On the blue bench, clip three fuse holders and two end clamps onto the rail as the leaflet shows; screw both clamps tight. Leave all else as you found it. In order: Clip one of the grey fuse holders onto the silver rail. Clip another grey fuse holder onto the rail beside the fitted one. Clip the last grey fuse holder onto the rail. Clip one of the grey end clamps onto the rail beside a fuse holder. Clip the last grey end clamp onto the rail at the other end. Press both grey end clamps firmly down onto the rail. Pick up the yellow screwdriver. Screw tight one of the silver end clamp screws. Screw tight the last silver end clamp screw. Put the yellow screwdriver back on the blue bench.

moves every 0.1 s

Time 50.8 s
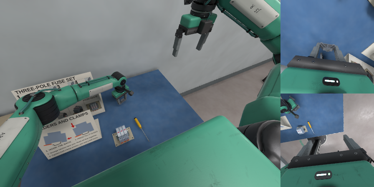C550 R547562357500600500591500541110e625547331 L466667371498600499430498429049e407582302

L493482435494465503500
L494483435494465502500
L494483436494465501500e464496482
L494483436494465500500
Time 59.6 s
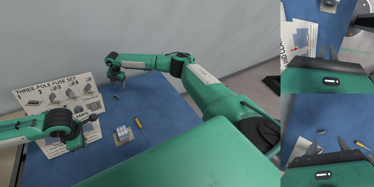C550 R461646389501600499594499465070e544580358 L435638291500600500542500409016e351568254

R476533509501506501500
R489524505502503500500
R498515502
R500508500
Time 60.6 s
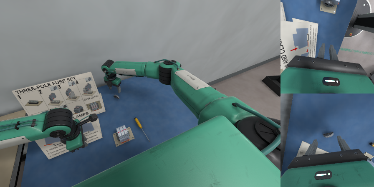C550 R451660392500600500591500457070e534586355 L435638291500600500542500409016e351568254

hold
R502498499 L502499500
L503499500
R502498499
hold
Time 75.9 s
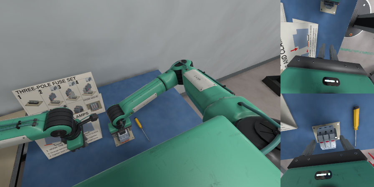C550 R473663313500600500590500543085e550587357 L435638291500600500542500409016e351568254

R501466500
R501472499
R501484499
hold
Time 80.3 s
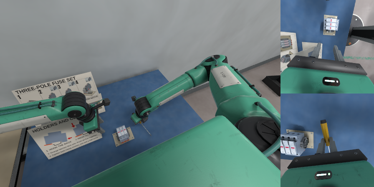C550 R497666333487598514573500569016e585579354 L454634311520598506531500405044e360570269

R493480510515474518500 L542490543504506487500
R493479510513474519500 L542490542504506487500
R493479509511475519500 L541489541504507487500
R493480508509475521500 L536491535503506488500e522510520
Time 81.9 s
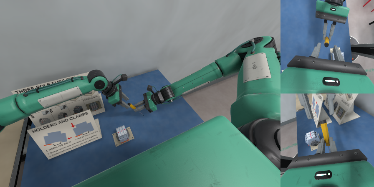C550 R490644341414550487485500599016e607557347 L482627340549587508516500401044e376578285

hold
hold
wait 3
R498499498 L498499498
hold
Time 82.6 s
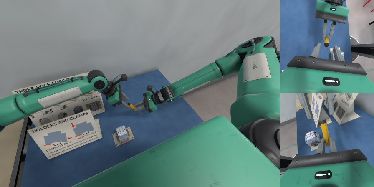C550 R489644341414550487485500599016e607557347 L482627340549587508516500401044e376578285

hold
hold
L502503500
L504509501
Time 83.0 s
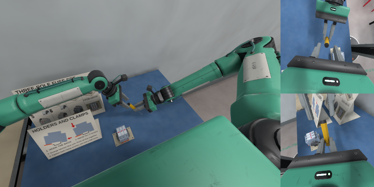C550 R489644341414550487485500599016e607557347 L482628340549587508516500401044e376578285

L507514501
L509517501500501500500
L511519500
L510519500500500500500
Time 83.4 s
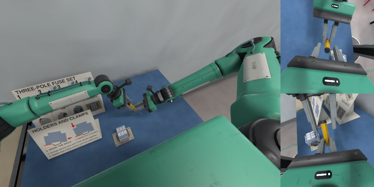C550 R489644341414550487485500599016e607557347 L486636341549587507515500401044e380583287

L508515500
L506510500
L503505499
hold
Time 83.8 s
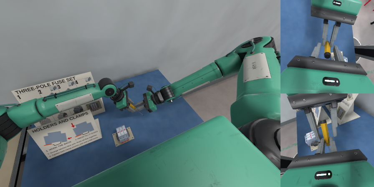C550 R489644341414550487485500599016e607557347 L489640341549587507515500401044e383586287

hold
L499499498500500500460
L499499499500500500460
L500499499500500500468
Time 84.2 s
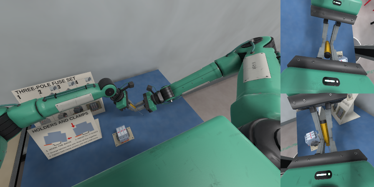C550 R489644341414550487485501599016e607557347 L488640341549587507515500401017e383586287

hold
hold
hold
R499499498500500500528
hold
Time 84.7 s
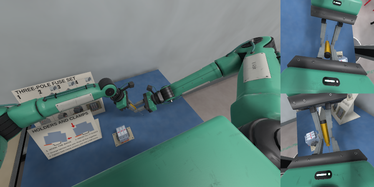C550 R489644341414550487485501599028e607557347 L489640341549587507515499401017e383586288

hold
R500499499
L497500498
L494502498
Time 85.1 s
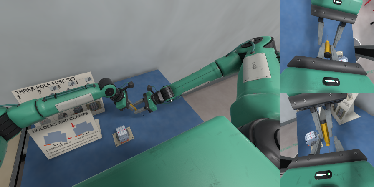C550 R489644341414550487485501599044e607557347 L488640341549587507515499401017e382586287

L488505496
L480508493e486502488
L477500484500500504500e484492490
L479484470499500511500e486476497
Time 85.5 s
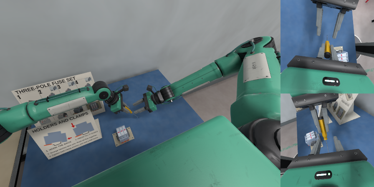C550 R489644341414550487485501599044e607557346 L481642338548588507515500401017e377585283

L484470460498500516500e491464504
L488464456497500518500e498459509
L488463456497500519500
L487462456497500519500
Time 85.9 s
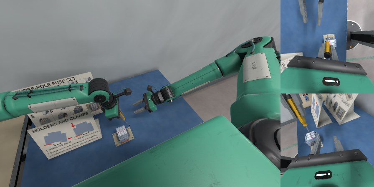C550 R489644341414550487485501599044e607557347 L474627318521598504516501401017e374569286

L480474462497501518500
L470493473497501516500
L470508484497500512500
L482512492
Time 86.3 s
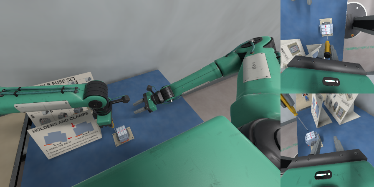C550 R489644341414550487485501599044e607557347 L464625309501600500515500401017e374560286

L494510497500500502500
L500506499
L501503499
hold
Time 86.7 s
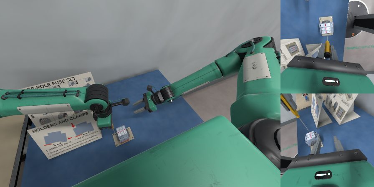C550 R489644341414550487485501599044e607557347 L463628308500600501515501401017e374561286

L499499498500500500500
L499499498
hold
hold
L500500499500481500500e502499501
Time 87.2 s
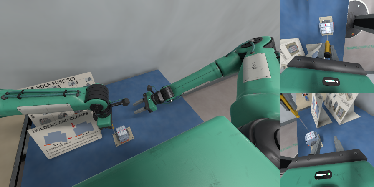C550 R489644341414550487485501599044e607557347 L463628308500600501515501401017e374561286

L501500499500461500500
L501500498500450501500
L501501498500445501500
L501501499500442500500
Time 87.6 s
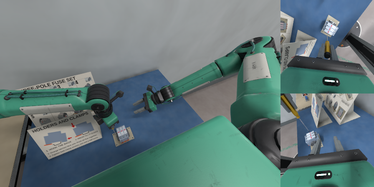C550 R489644341414550487485501599044e607557347 L464628308499600500575501434017e374563286

L501501500500441500500
L501501500500442501500e501509500
L501501499500442500500
L501501499500441500500
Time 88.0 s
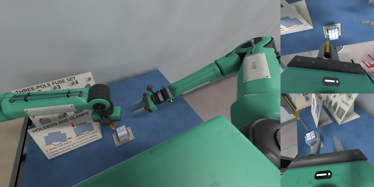C550 R489644341414550487485501599044e607557347 L465629309500600499600500505017e375568286

L500501499500441500500e500509498
L500501500500442500500
L500500500501443500500
L500501499501451500500
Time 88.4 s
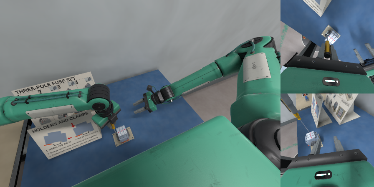C550 R489644341414550487485501599044e607557347 L465630309501600499551500586017e374573285

L499501499500462500500
L499500499500478500500
L499499499500492500500
L500499498
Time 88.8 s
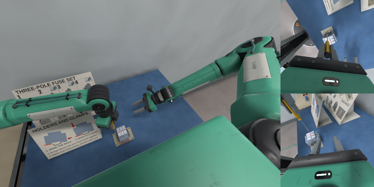C550 R489644341414550487485501599044e607557347 L465630309502600500517500599017e374575284

hold
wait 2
L499499499500499500500
hold
hold
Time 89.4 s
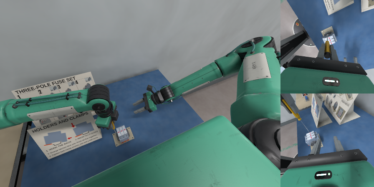C550 R489644341414550487485501599044e607557347 L465630309502600499516500599017e374575284

hold
L500502500e501498501
L500505501
L500505501
L500504499
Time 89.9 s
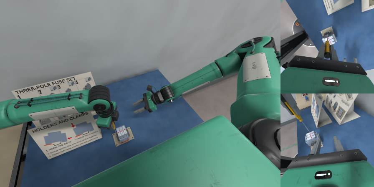C550 R489644341414550487485501599044e607557347 L465632310502600499516500599017e374576284

L500504498
L499503498
hold
L499501499
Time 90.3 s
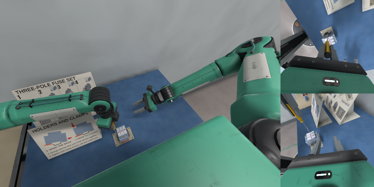C550 R489644341414550487485501599044e607557347 L465633310502600499516500599017e374576284

hold
hold
L500501499501523500500
L500501499501545500500
L501501499500553500500e502488505
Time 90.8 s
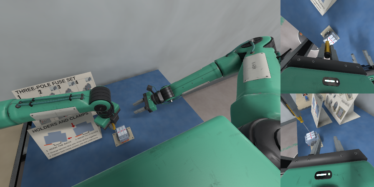C550 R489644341414550487485501599044e607557347 L465633310502600499555500584017e375575285

L501501499500554500500
L500501499500555499500
L500501499500554499500e502491503
L500501498500554499500
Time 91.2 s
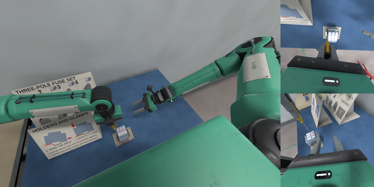C550 R489644341414550487485501599044e607557347 L465633310500600498598500518017e376570286

L500501498500555499500
L500501498500554499500e503491503
L500501498500554500500
L500501498499554500500
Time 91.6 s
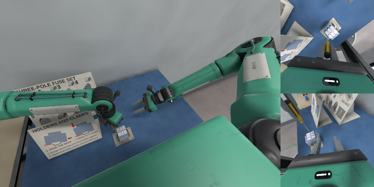C550 R489644341414550487485501599044e607557347 L465633310499600499581500442017e376566288

L500501498499555500500
L499501498500555499500e503492502
L499501498500554499500
L499501498500554500500
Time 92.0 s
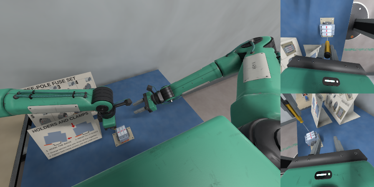C550 R489644341414550487485501599044e607557347 L465633310499600500514500401017e377562289

L499501498500554500500e502490502
L499501498500555500500
L499501498500555500500
L499501498500554500500
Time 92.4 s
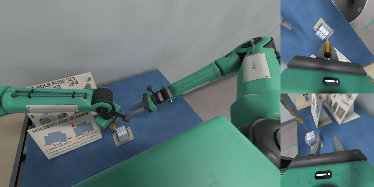C550 R489644341414550487485501599044e607557347 L465633310499600501446500416017e377559289

L498501498500554500500
L498501499500554500500e500491500
L498501499500554500500
L498501499500554500500
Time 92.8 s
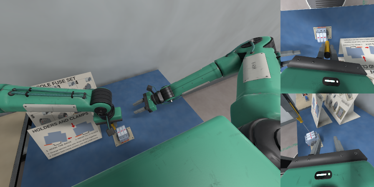C550 R489644341414550487485501599044e607557347 L465633309500600502400500491017e377555289

L498501499500554500500
L498501500500554500500e500492500
L499501500500554500500
L499501500501555500500
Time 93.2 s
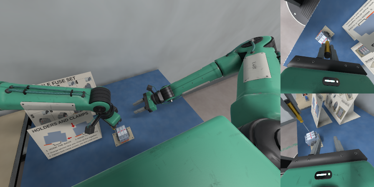C550 R489643341414550487485501599044e607557347 L465633310501600501418501558017e377552289

L499501499501551500500
L499501499501532500500
hold
hold
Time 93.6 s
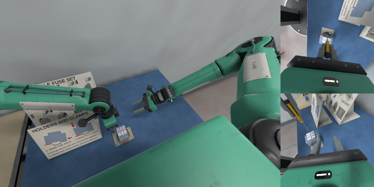C550 R489643341414550487485501599044e607557347 L465633310502600501454500589017e377551289

hold
L499500499
L499498498500497500500
L499498498500479501500e501497501
L500499498501459501500
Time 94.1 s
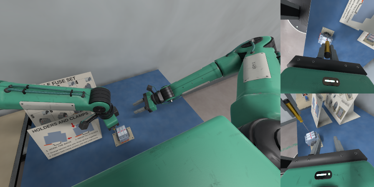C550 R489644341414550487485501599044e607557347 L465633309501600501436500577017e378551289

L500499498501449501500
L500499498500447500500
L500499498500447500500
L500500498501448501500e500505501
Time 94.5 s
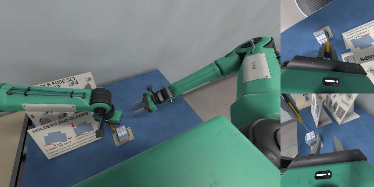C550 R489644341414550487485501599044e607557347 L465633309500600502400500509017e377554289

L500500498501448501500
L500500498500447501500
L500499499500447500500e500506500
L500499499501447500500
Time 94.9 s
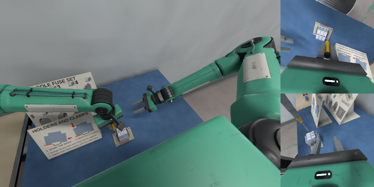C550 R489644341414550487485501599044e607557347 L465633309499600501424500435017e378556289

L500499499501448501500
L500499499500448501500
L500499499500448500500e499508499
L500500499500447500500
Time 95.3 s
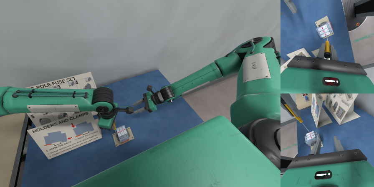C550 R489644341414550487485501599044e607557347 L465633309498600500492500400017e378560289

L500500499500447500500
L500499498500448500500e500506499
L500499498500448500500
L500499499500447500500
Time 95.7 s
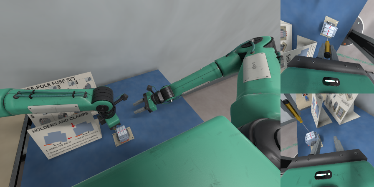C550 R489644341414550487485501599044e607557347 L466633309499600499565500424017e377562288

L500499499500447500500
L499500499500447500500
L499500499500448500500e498508497
L499499499500448500500
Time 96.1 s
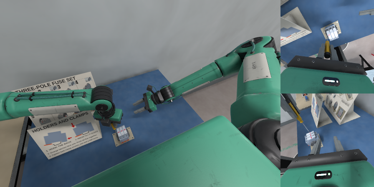C550 R489644341414550487485501599044e607557347 L465633310500600498600499493017e376566287

L499499499500448501500
L499500498500447501500
L499500499501447500500e498509496
L499499499501448500500
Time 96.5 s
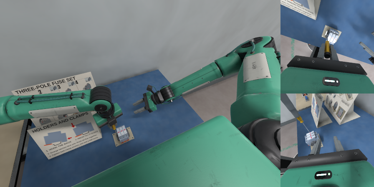C550 R489644341414550487485501599044e607557347 L465633310501600498581500559017e375571286

L499499498500448501500
L499500498500451501500
L500501499501469500500e499505498
L500503498501493500500
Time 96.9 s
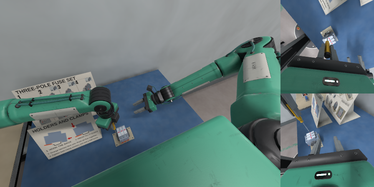C550 R489644341414550487485501599044e607557347 L465633310502600500528500596017e375574285

L500503498500520500500
L500503499500541499500
L500503499499551499500
L500503499500554499500e501490503
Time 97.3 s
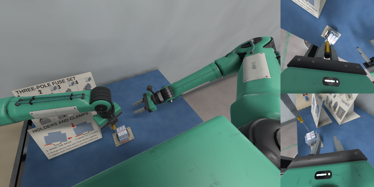C550 R489644341414550487485501599044e607557347 L465633310501600499577500564017e375572286

L501503498500554499500
L501503498500553499500
L500503498499553499500
L500503498499553499500e502491503
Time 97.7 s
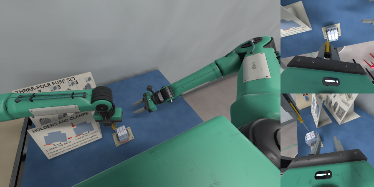C550 R489644341414550487485501599044e607557347 L465633310500600499600500501017e376568287

L500503498499553499500
L500503497499554499500
L500503497500554499500
L500503497499553499500e502493502
